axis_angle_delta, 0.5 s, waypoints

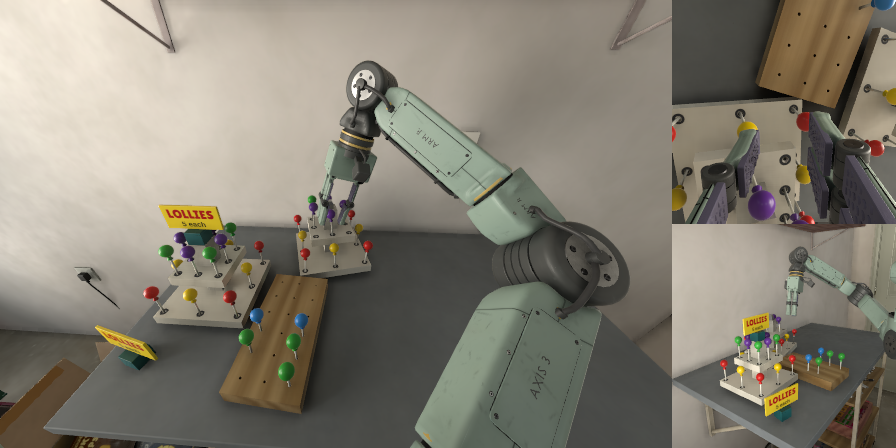R 626 209 222, -16 24 -96, -55 79 28, 34. Base. Camera 238 35 472, 77 33 -54, 39 -92 0

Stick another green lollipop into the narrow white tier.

position: -19.2 -3.6 -6.2; rotation: 0.06 0.96 0.29 0.6
base: 0.0 0.0 0.0
